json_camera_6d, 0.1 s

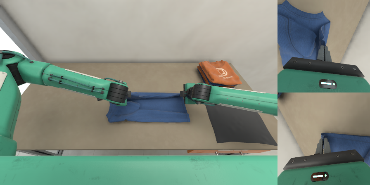R 276 12 706, -1 5 100, 0 100 -5, 4. L -83 13 636, -1 5 100, 0 -100 5, 2. Base. Head 0 52. Camera 1408, 0 -61 -79
{"right": {"position": [0.276, 0.012, 0.706], "rotation": [1.000, 0.003, 0.009, -0.002, 0.999, -0.049], "gripper": 0.004}, "left": {"position": [-0.083, 0.013, 0.636], "rotation": [-1.000, 0.003, -0.008, -0.004, -0.999, 0.051], "gripper": 0.002}, "base": [0.000, 0.000, 0.000], "head": [-0.001, 0.907]}

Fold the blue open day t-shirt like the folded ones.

{"right": {"position": [0.276, 0.018, 0.706], "rotation": [1.000, 0.004, 0.009, -0.003, 1.000, -0.020], "gripper": 0.006}, "left": {"position": [-0.082, 0.037, 0.638], "rotation": [-1.000, 0.003, -0.008, -0.003, -1.000, 0.022], "gripper": 0.000}, "base": [0.000, 0.000, 0.000], "head": [-0.001, 0.907]}
